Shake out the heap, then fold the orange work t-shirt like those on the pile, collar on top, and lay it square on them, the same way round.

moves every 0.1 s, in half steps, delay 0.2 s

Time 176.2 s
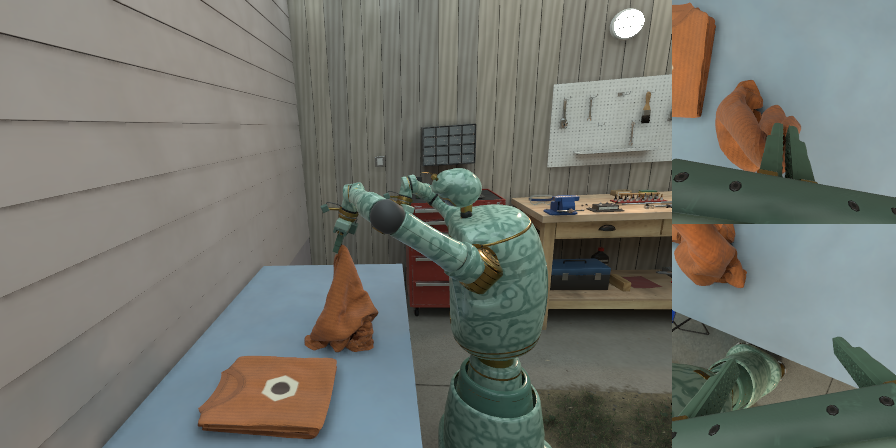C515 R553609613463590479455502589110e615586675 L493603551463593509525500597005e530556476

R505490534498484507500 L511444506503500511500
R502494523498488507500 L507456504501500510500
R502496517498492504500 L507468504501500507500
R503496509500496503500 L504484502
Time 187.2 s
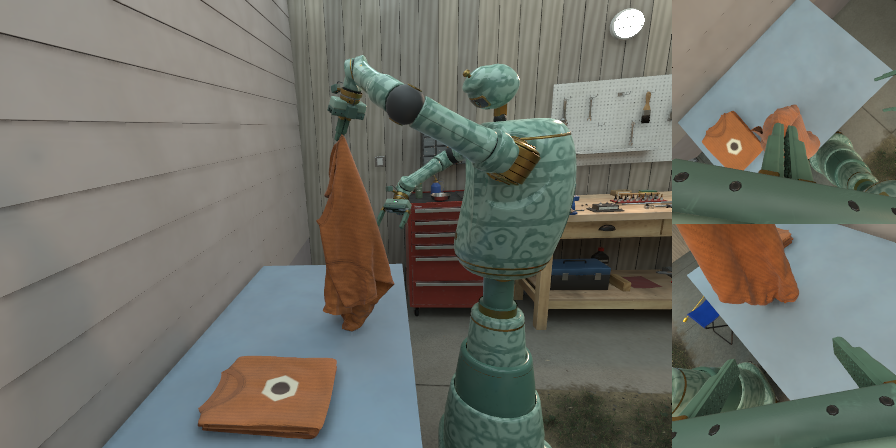C515 R548603621453568443424502565110e636535672 L502508550470591528591519536003e543487473

R494494497491492508500 L509496495490532501500
R494496497491492508500 L509496495492532500500
R493498496493492507500 L510496493492532500500
R493496496493492507500 L509496492491532503500
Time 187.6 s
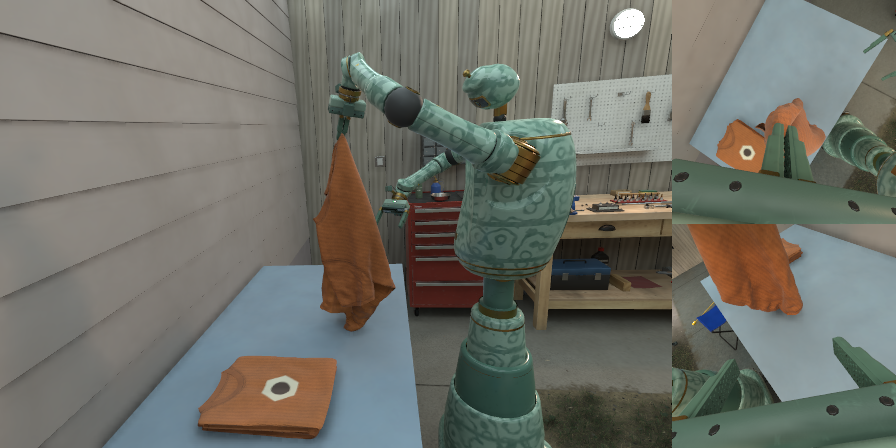C515 R547602621453561436420501559110e636537672 L504507549477593528597521511003e542489473

R495494494493492507493 L507496493493534504500
R495496494491492505500 L507496493494534505500
R493496493490494504495 L506494495494532508500
R493496493490494504500 L506496495495532510500
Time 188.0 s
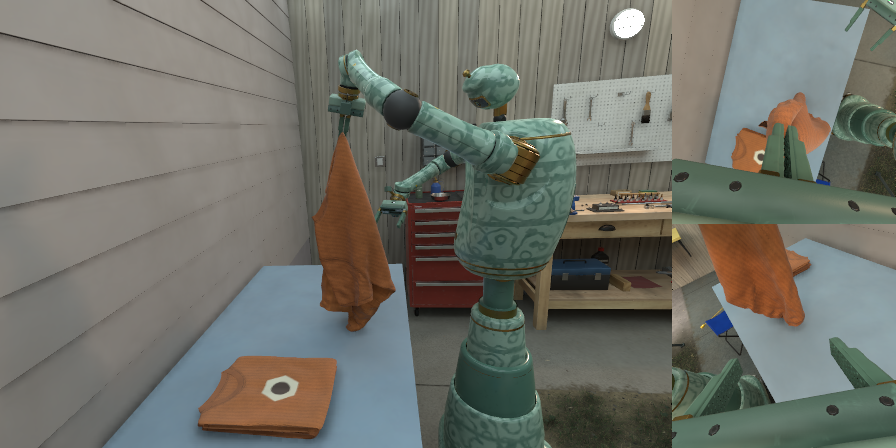C515 R545601619455555430416500554103e634540671 L505506547481594528596524485003e541490473

R492494491490494507495 L509496495497532508500
R493494490490494507500 L507496493496532507500
R493496490491494505496e492520494 L507496493494532508500
R492496488491494505500e493524493 L507496496496532507500
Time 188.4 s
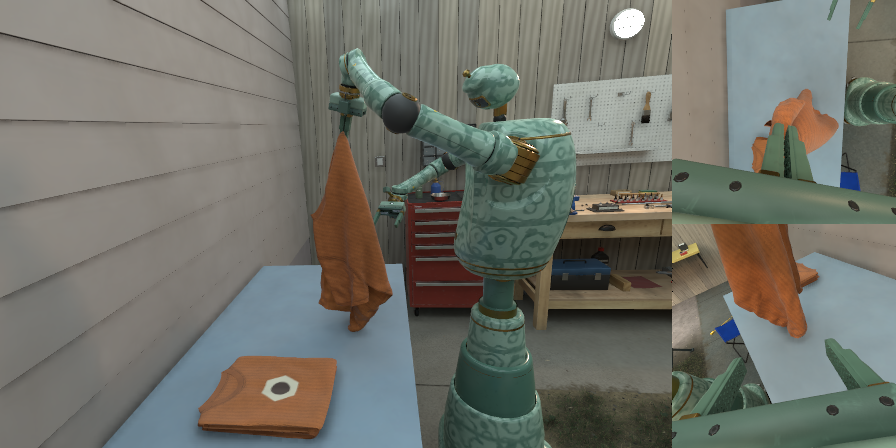C515 R543600618456548424414501551093e632542671 L506506546482594530589529464003e540492472

R493496487490494504495e492526491 L507496496496532507500
R492496486490494504500e493530490 L506496495497534508500
R492496486490494504495e493530490 L507496493495534510500
R492496486491494505500e495534489 L507496493494532508500
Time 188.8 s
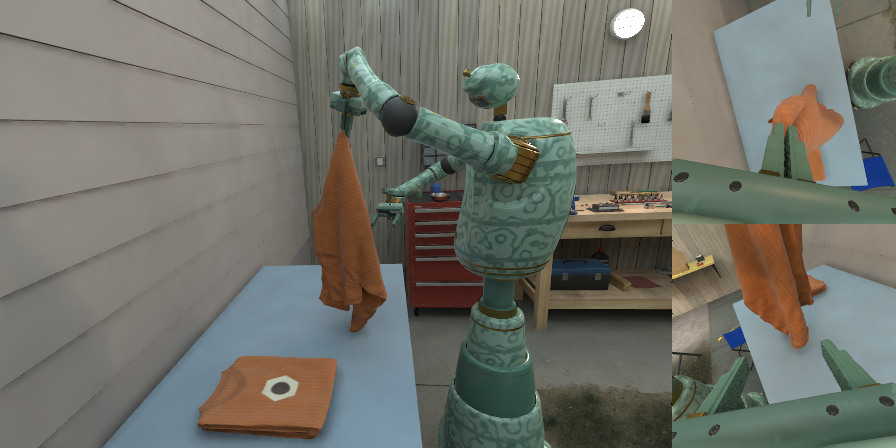C515 R542600615458541419411501546084e630547669 L507505545484594531575532443003e539493472

R492494486491494505495e493534487 L509496495496532507500
R492496486490494504500e492532486 L509496495497532508500
R491496484490494504496e491532484 L506498495495532510500
R491494481491494505500e492534483 L506498495496532507500
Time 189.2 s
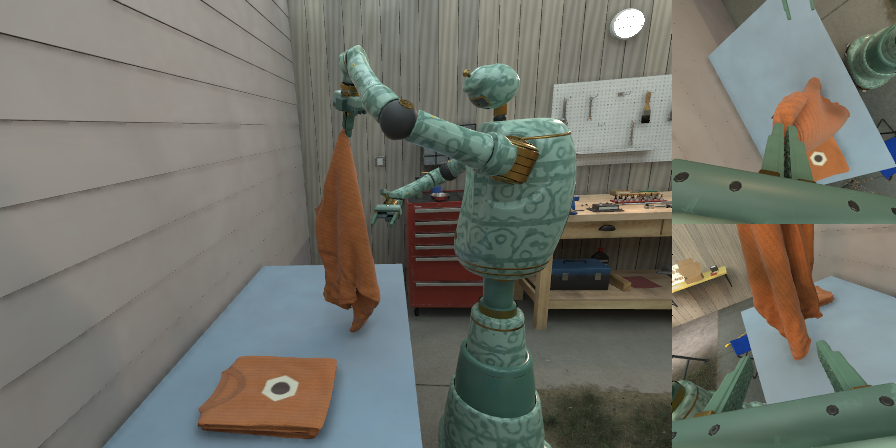C515 R540599612461534414409501542074e629554667 L509505544486594532557534425003e539495472

R492494483491494505495e489532483 L507496493496532507500
R492496483490494504500e488530481 L507496493497532508500
R492496483490494504496e488530481 L507498493497532508500
R493496484491494505500e489528483 L506498495496530507500
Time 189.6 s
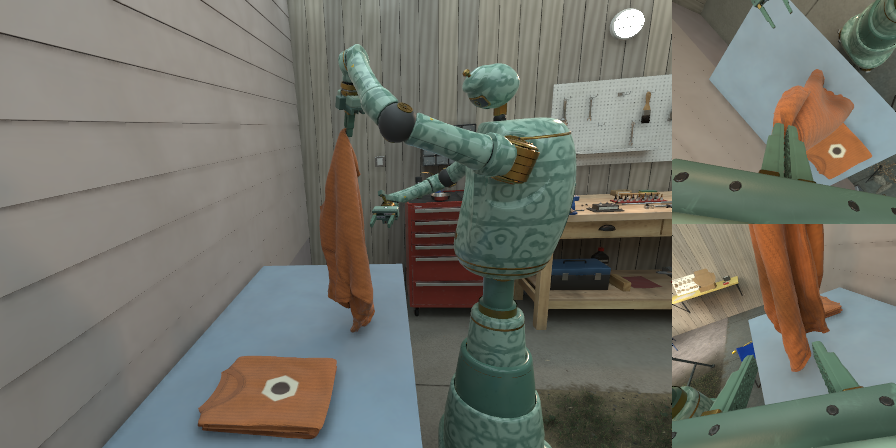C515 R538598609465525410407501537065e626563662 L510504543489594533531535412003e538498472

R493496487493496504500e491522484 L506498495496526507500
R495496491494498503500e493516487 L506496497497518506500
R496498493496498501500 L504498499498512504500
hold
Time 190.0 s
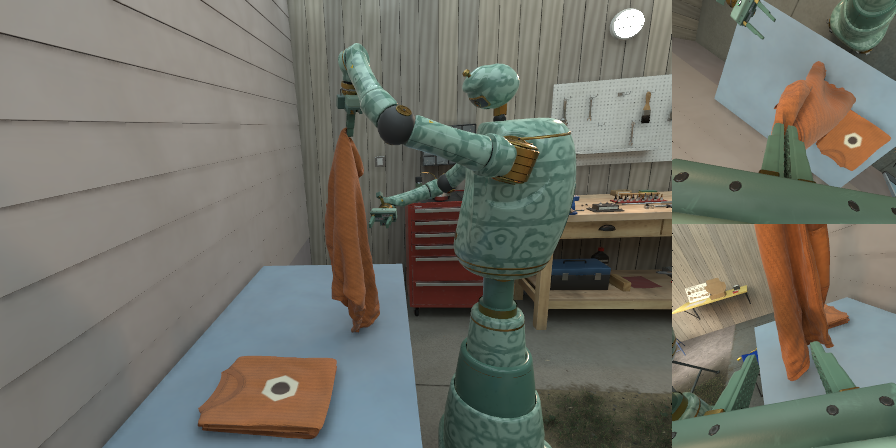C515 R536597606467519408406500534061e624568658 L511504542490594532512533406003e537499472

L501498499500502500500
L501498499500502500500
hold
hold
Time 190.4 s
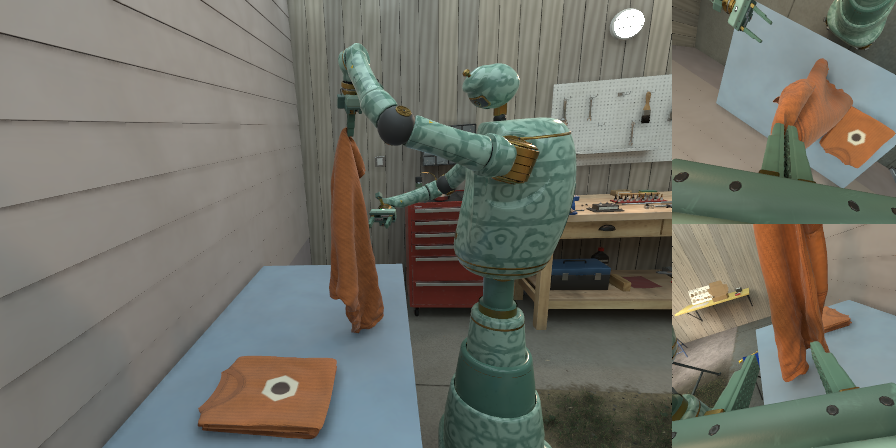C515 R536597605468518407406501533061e623568658 L511504541491594532509533406003e537499472

hold
hold
hold
hold
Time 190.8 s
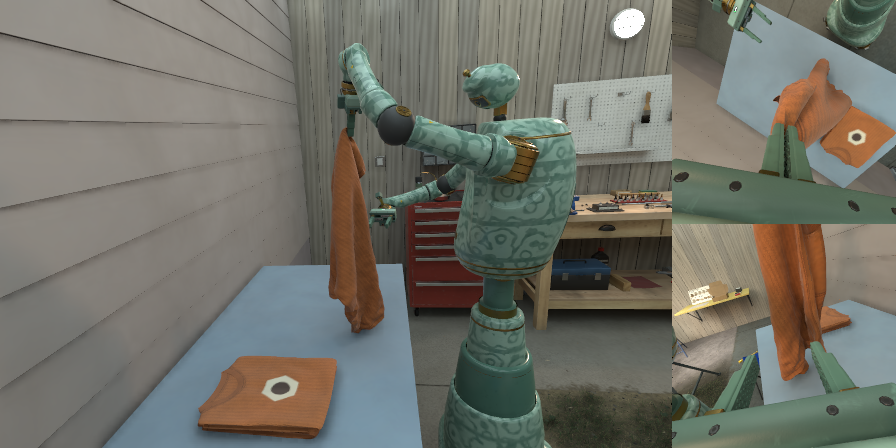C515 R536597605468518407406501533061e623568658 L511504541491594532509533406003e537499472

hold
hold
hold
hold
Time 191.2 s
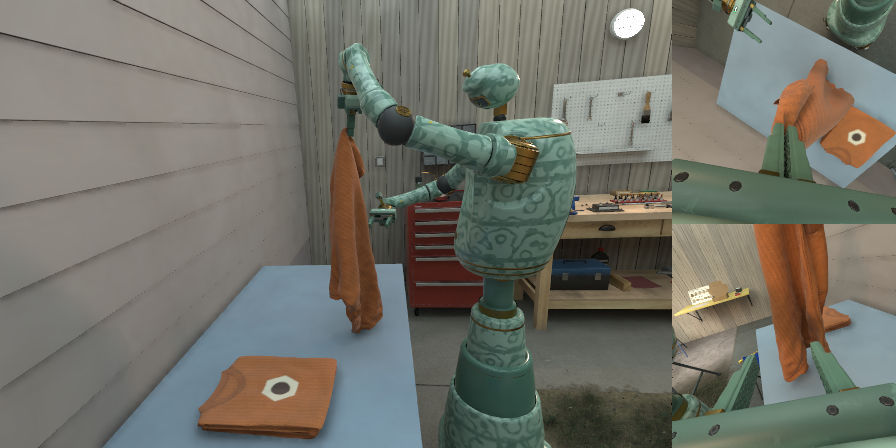C515 R536597605468518407406501533061e623568658 L511504541491594532509533406003e537499472

hold
hold
hold
hold
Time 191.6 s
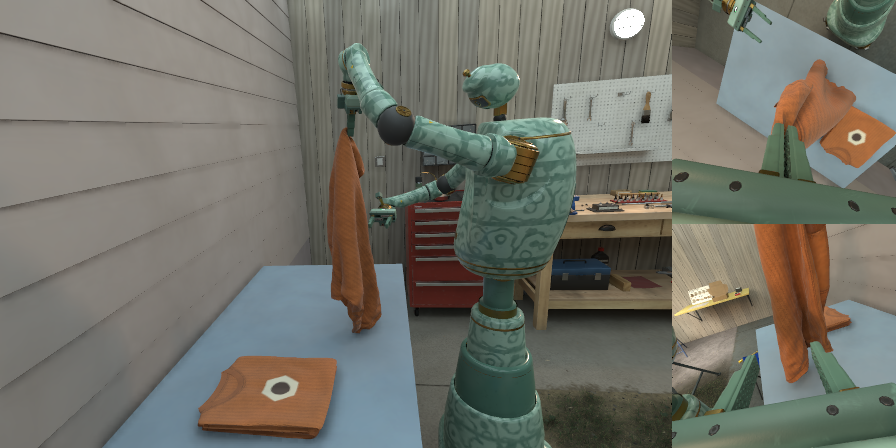C515 R536597605468518407406501533061e623568658 L511504541491594532509533406003e537499472

R501498499
hold
hold
hold
hold
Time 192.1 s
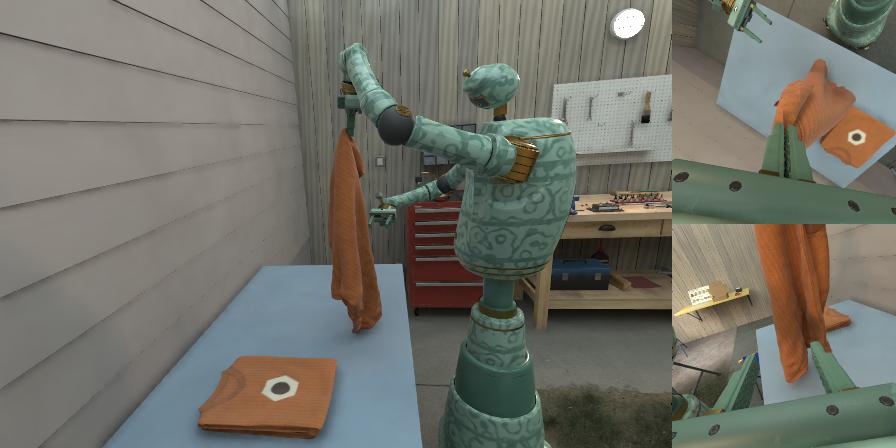C515 R536597605468518407406501533061e623568658 L511504541491594532509533406003e537499472

hold
hold
hold
hold
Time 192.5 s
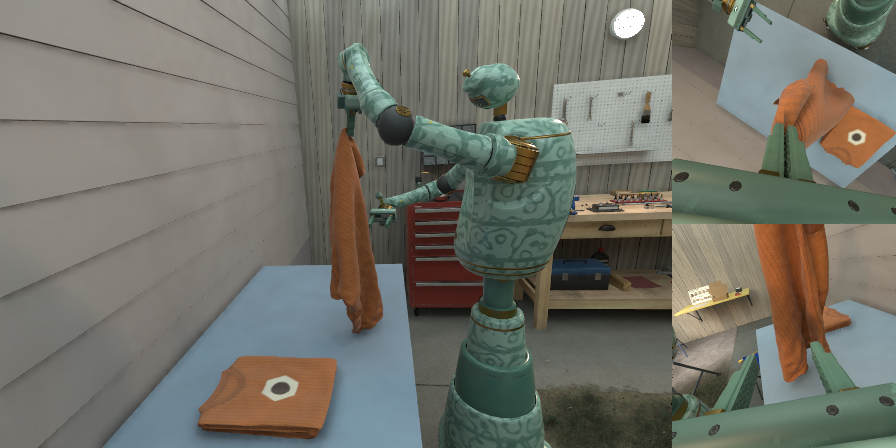C515 R536597605468518407406501533061e623568658 L511504541491594532509533406003e537499472

hold
hold
hold
hold
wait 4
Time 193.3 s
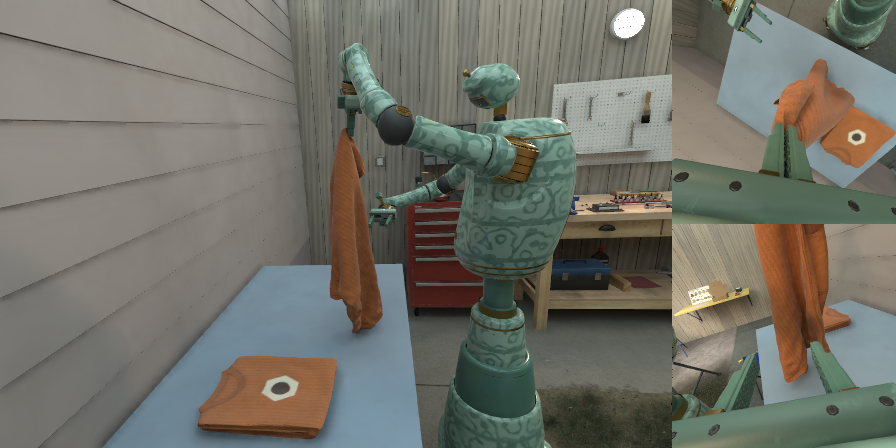C515 R536597605468518407406501533061e623568658 L511504541491594532509533406003e537499472

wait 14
L503498500 B500500501
L503498503 B501499503
L504498504500502500500 B501498505
L504498507500504500500 B502497507
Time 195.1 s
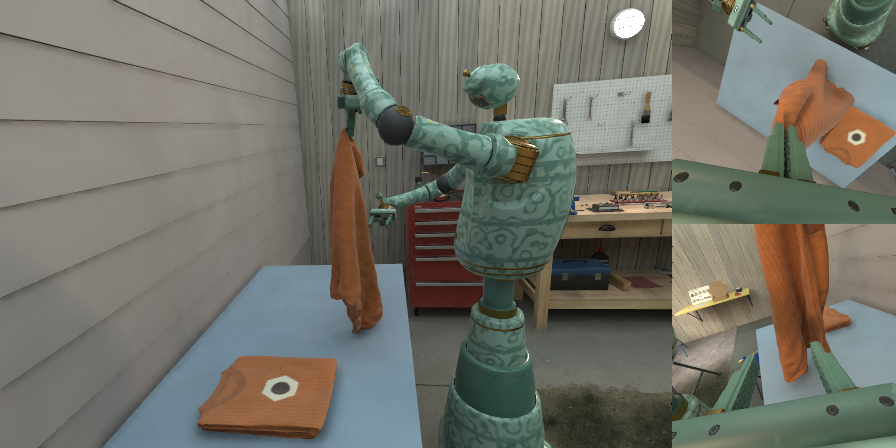C515 R536597605468518407406501533061e623568658 L511504541491594532509533406003e537499472

L505498509500504500500 B502497509
L505498509500506500500 B503496511
L505498509501506501500 B503496512
L507498513501506501500 B504495514
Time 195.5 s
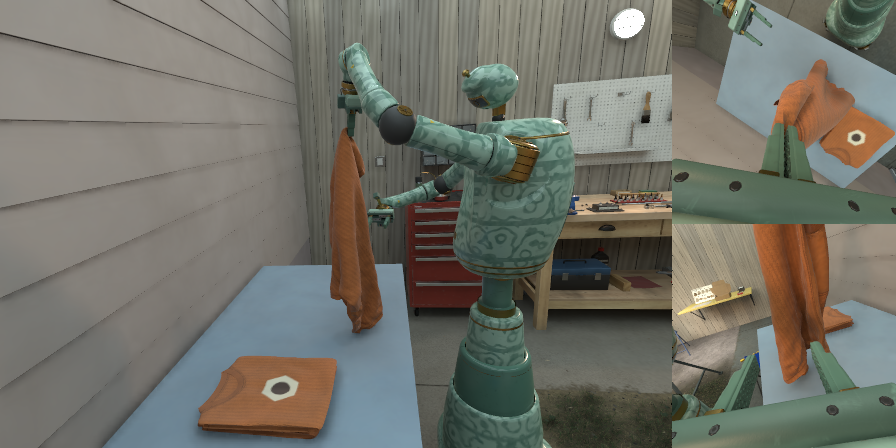C515 R533597604470518406405501531061e620568659 L512504542491594532509533406003e538499472

L508500514500506500500 B504494516
L509498516500508500500 B504494518
L509498519499508501500 B505494518
L509498516500508500500 B505493519
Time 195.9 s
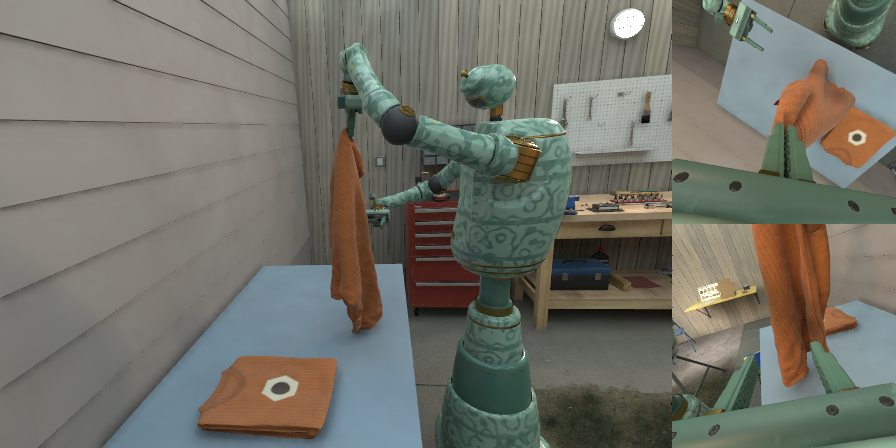C515 R529597602474518405404501526061e614568661 L511504542491594533509534406003e540499473

L508500517500508500500 B505493521
L511498520500510500500 B506493522
L512498519500510500500 B506492522
L511498520500510500500 B506492523
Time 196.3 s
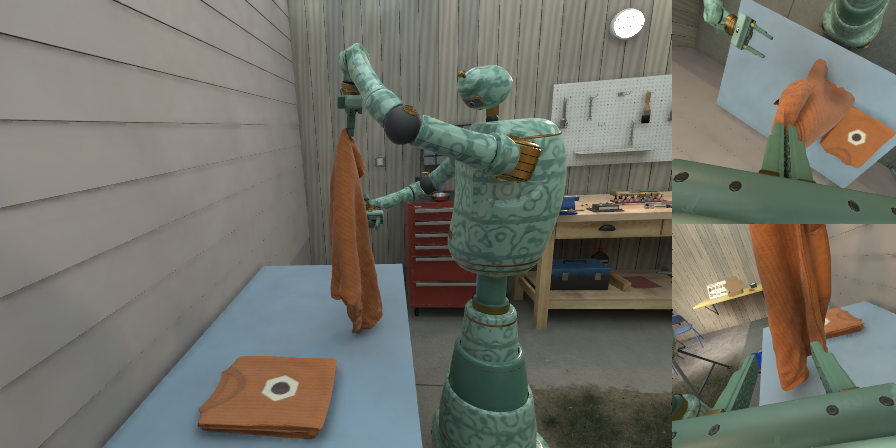C515 R523597599481518403402501519061e602568663 L511504542491594532509533406003e542498474

L512498522500510500500 B506492524
L512498519501510501500 B506492524
L512500519501510501500 B506491524
L511500520500510500500 B506491523
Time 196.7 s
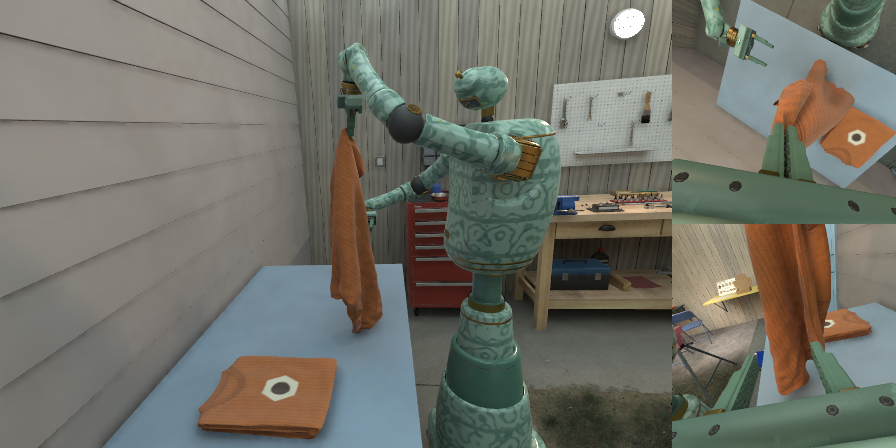C515 R518597595487518402401501513061e594568665 L511504542491594532509533406003e544498475

R501500501499500501500 L509498521500510500500 B506492523
L512498522500510500500 B506493523
L512498519500508500500 B506492523
L511498517500508500500 B505492522
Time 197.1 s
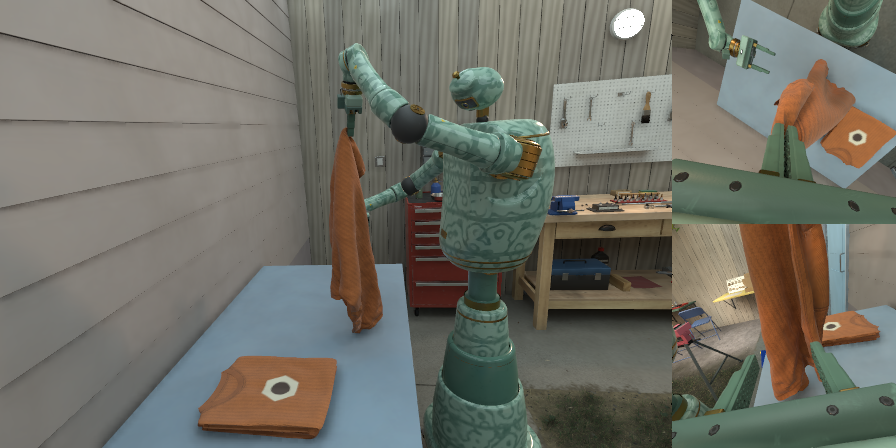C515 R511597591495517402400500505061e580569666 L511504542491594533508533406003e547498477

L509498519500510500500 B505493520
L511498517499508501500 B505493519
L509498516500508503500 B505494519
L508498514501508501500 B504494518
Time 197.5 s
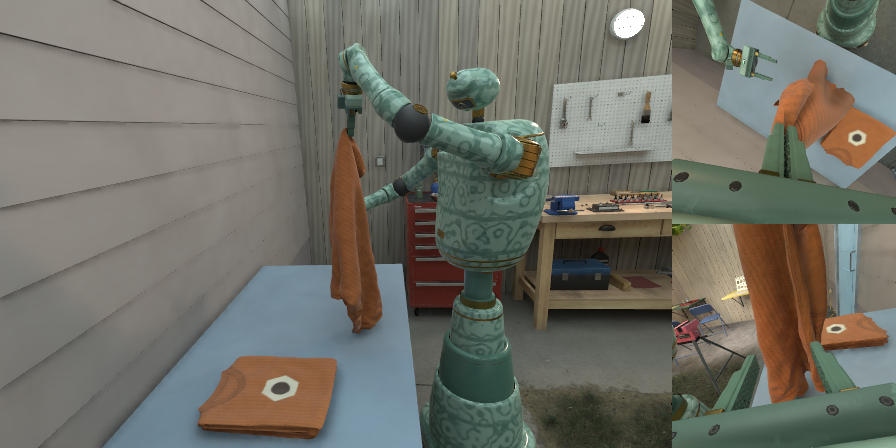C515 R507597587501517402400500499061e573569666 L511504542492594533508533406003e548498478

L508498512500506500500 B504494515
L508498512500506500500 B504495514
L507498513 B503496512
L505500509500504500500 B503496511
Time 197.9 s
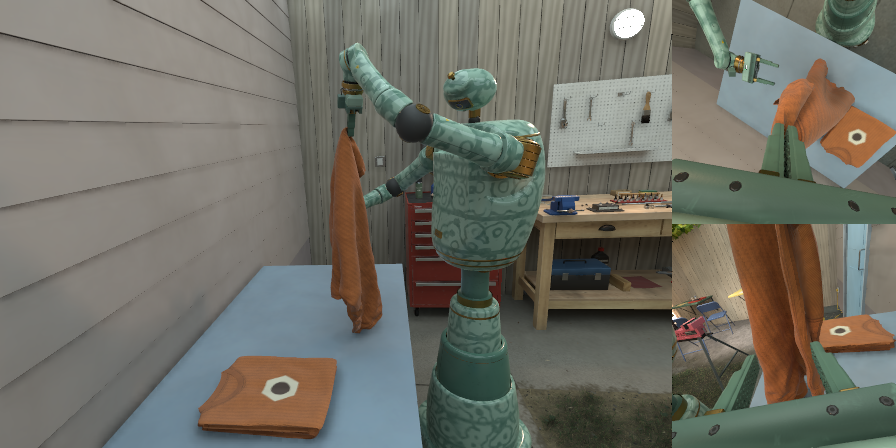C515 R503597583506517402400500494061e563569665 L511504542491594532508533406003e550498479

L507498504500504500500 B502497509
L504498504500504500500 B502498507
L504498504 B501498505
hold
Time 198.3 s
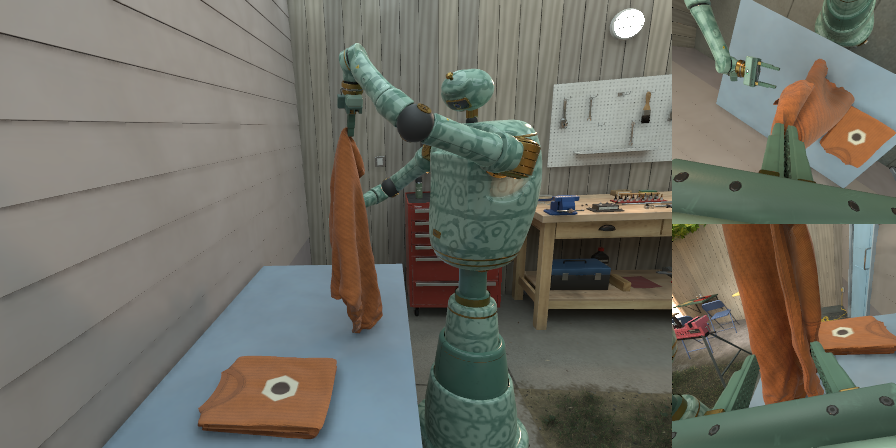C515 R501597581509517402400500491061e559569665 L511504542491594532509533406003e550498479

hold
L503498500
hold
hold
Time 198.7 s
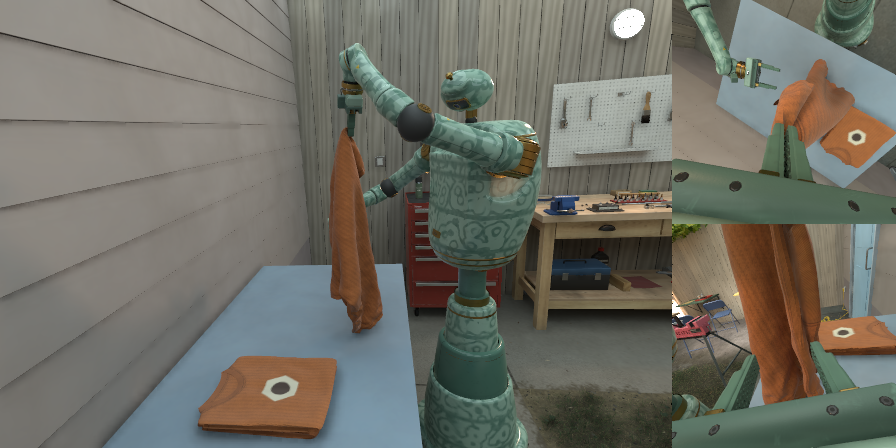C515 R500597581509517402400500490061e558569665 L511504542491594532509533406003e551498479

hold
hold
hold
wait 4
R490498498500498500496
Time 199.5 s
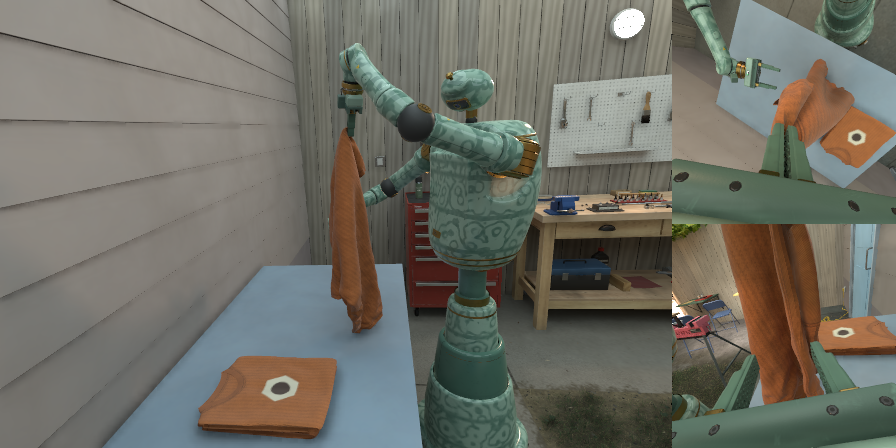C515 R500597581509517402400500490061e558569665 L511504542491594532509533406003e551498479

R477496499497498500491e485512476
R466496496497496500500e477518461
R458496493497494500492e467518451
R455494487494494500500e461516441
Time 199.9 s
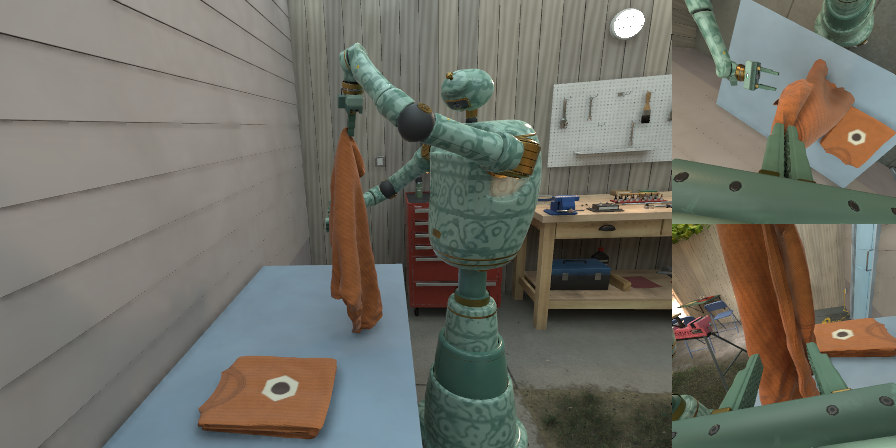C515 R497597581511516402401500489052e556570663 L511504542491594532509533406003e551498479

R458494482494492500493e459510434
R465496478494492500500e459506434
R475496474494492500497e466502438
R484496468e476506448
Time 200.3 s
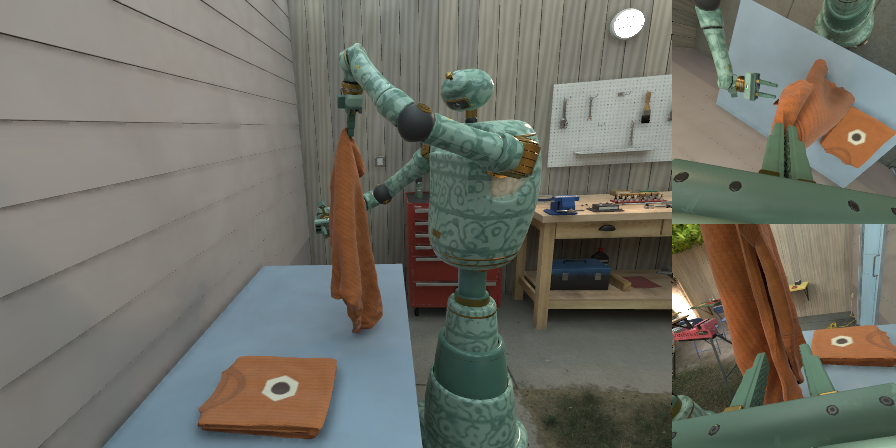C515 R488596578517512402401500483037e548573650 L511504542491594532509533406003e551498479

R494498464497498500500e488508459
R504502463e499516470
R508502465e506518478
R509502472e508516485
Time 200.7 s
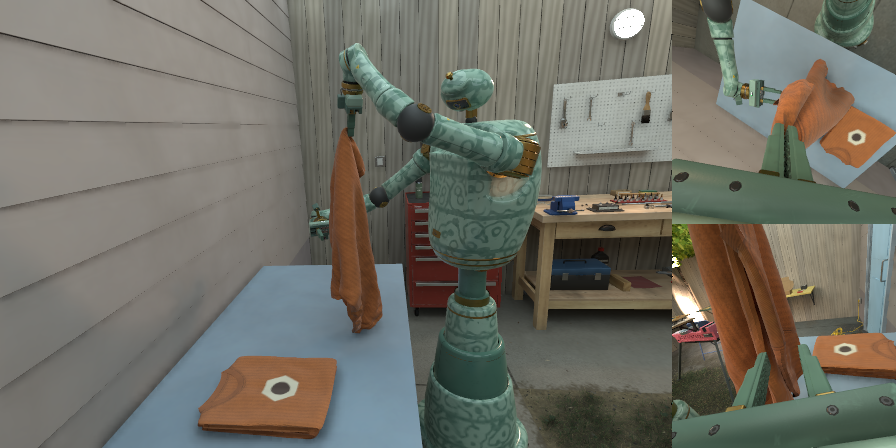C515 R485596571520508402402500480034e543574638 L511504542491594532509533406003e551498479

R509500480e506514492
R506500489e503510494
hold
hold
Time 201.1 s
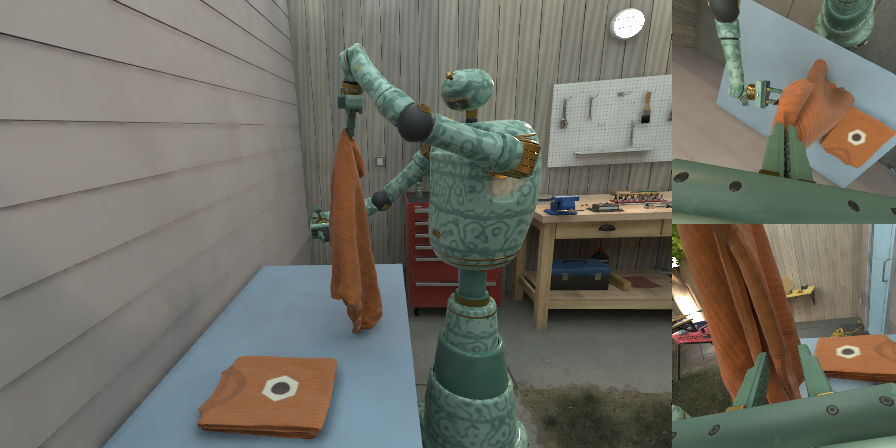C515 R487597565520509402402500480034e545577634 L511504542491594533509533406003e551498479

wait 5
R503500497
R504500493
R506500486500498500500e503510486
R506500480e503512480
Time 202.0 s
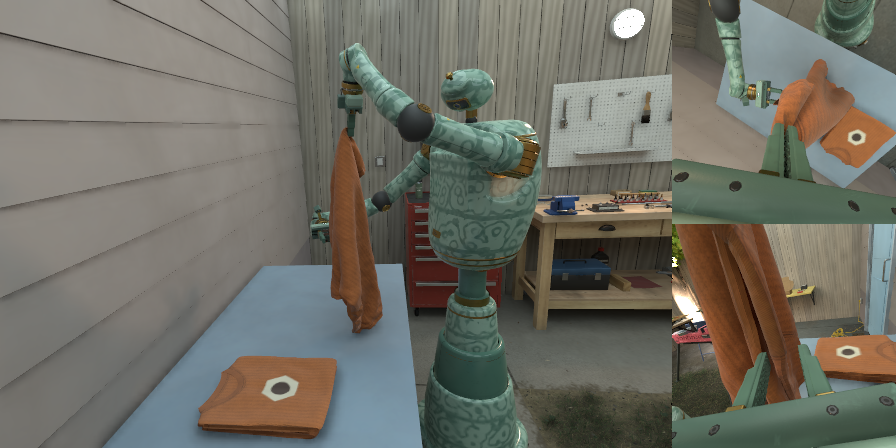C515 R487597565520509402402500480034e545578634 L511504542491594532509533406003e551498479

R508500476e505510485
R508500476
R509500478
R508502479
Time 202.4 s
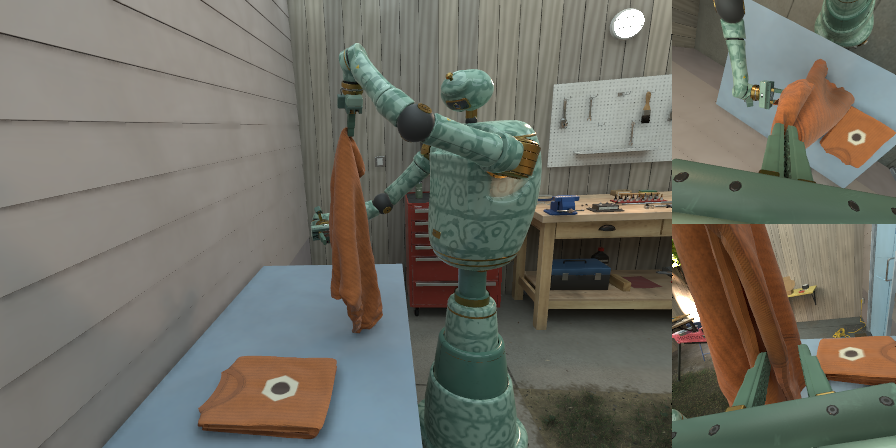C515 R488597560521509403402500479034e546580631 L511504542491594532509533406003e551498480

R505500485
R505500490
hold
hold
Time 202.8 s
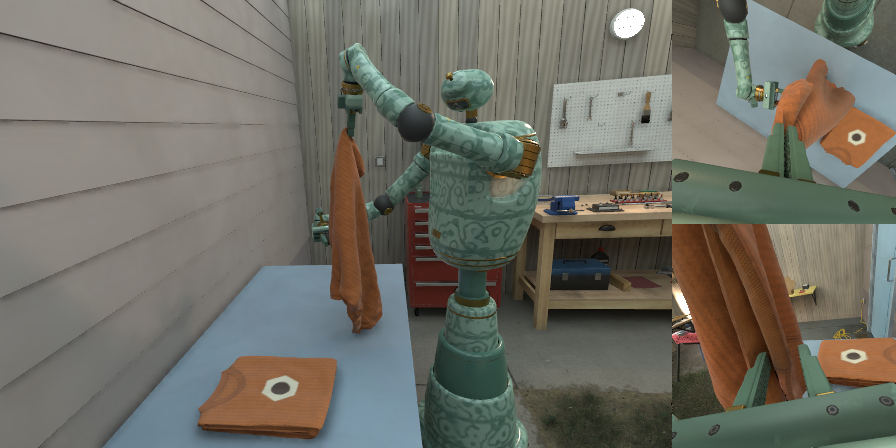C515 R489598556521509403402500479034e546581629 L511504542491594532509533406003e551498480

hold
hold
R500500500500500500466
hold
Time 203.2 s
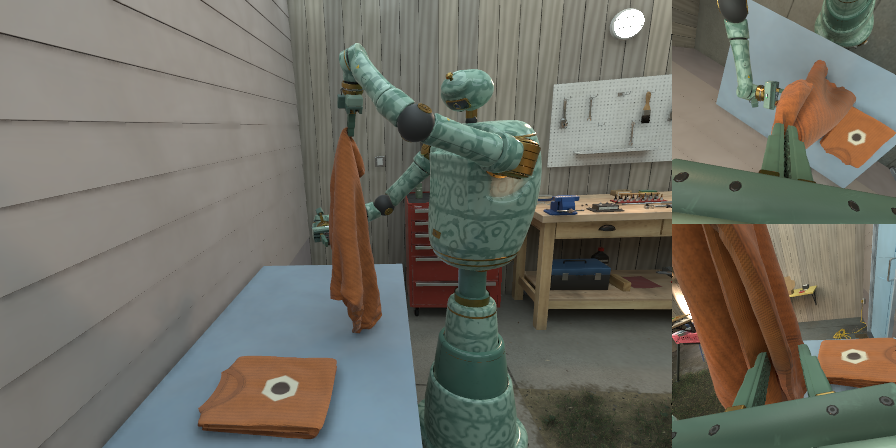C515 R489598556521509403402500479034e547581629 L511504542491594532509533406003e551498480

R501498499
hold
hold
hold
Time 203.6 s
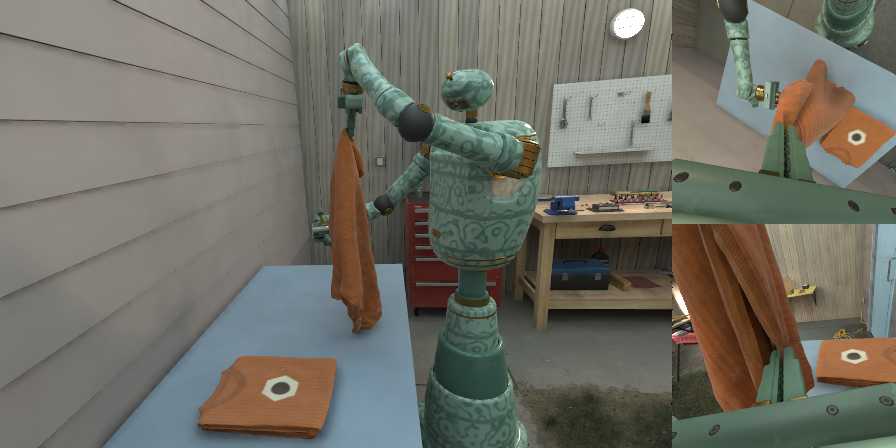C515 R489598556521509403402500479002e547581629 L511504542491594532509533406003e551498480

hold
hold
hold
hold
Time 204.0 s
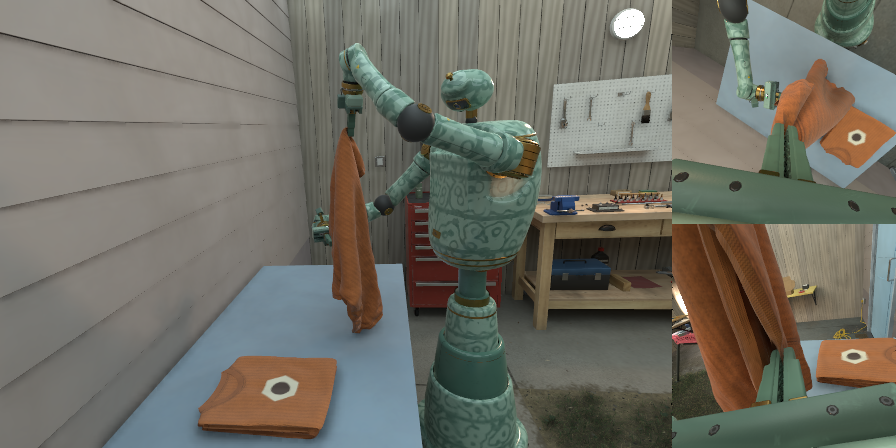C515 R489598556521509403402500479002e547581629 L511504542491594532509533406003e551498480

hold
hold
hold
hold
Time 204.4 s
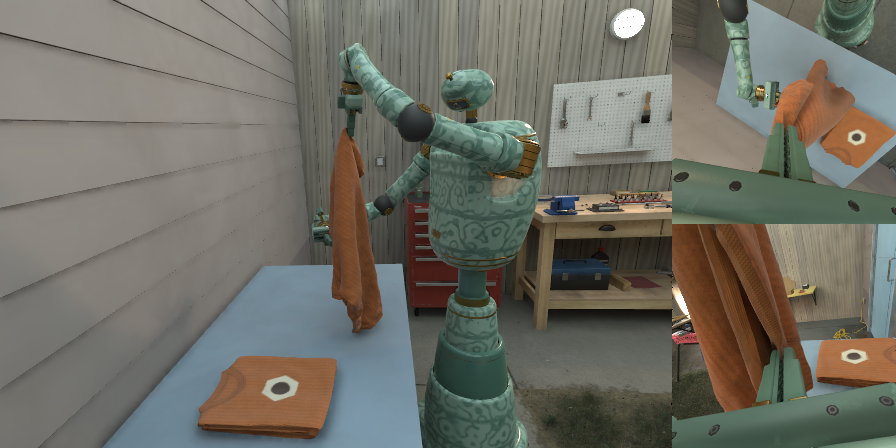C515 R489598556521509403402500479002e547581629 L511504542491594532509533406003e551498480

hold
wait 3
R495494510503500503500
R488486519507502507500 L503500497501498501500
R478478532511502509500 L503500497500496503500e505496487
